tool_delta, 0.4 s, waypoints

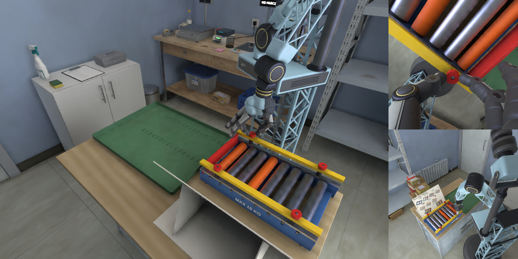R 249 580 760, -6 100 0, -100 -6 4, 23, tips 0 -25 176, 30 94 176, 0 21 178, -30 105 172. Base. Camera 715, 0 60 80, 100 0 0

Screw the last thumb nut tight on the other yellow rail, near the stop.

R501501500499496584485t500507498i500500500m500490496r500504497 B500500500
